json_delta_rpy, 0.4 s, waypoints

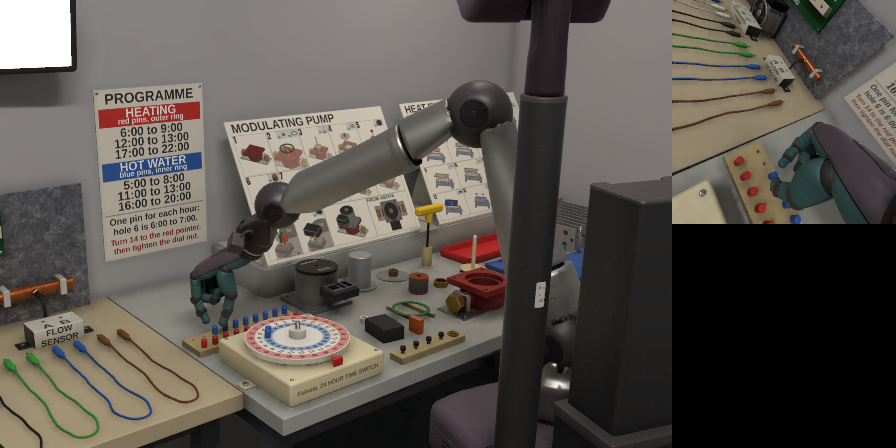R 437 433 41, 0 0 -100, 64 77 0, 7, tips 15 31 125, 15 63 126, 6 43 74, -10 40 66, -21 39 59. Base. Camera -823 703 585, 89 -35 -28, -36 -93 1

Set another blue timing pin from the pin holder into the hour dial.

{"arm": {"position": {"x": -0.8, "y": -0.1, "z": -12.5}, "rotation": {"roll": 0.1, "pitch": -0.3, "yaw": -0.7}, "thumb": {"thumb_x": 0.1, "thumb_y": 0.1, "thumb_z": 0.0}, "index": {"index_x": -0.4, "index_y": -0.9, "index_z": -0.1}, "middle": {"middle_x": 0.0, "middle_y": 0.0, "middle_z": 0.3}, "ring": {"ring_x": -0.1, "ring_y": 0.0, "ring_z": -0.1}, "little": {"little_x": -0.5, "little_y": 0.1, "little_z": -0.6}}}
